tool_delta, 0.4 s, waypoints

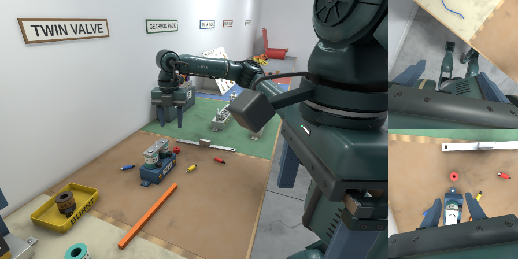R -79 318 679, 0 100 1, 99 0 -13, 50. L 125 195 177, 0 100 0, 3 0 100, 110. Base. Camera 453, 0 45 89, 100 0 0

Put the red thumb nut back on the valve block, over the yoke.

R525508567500500473500 L500500500 B500500500
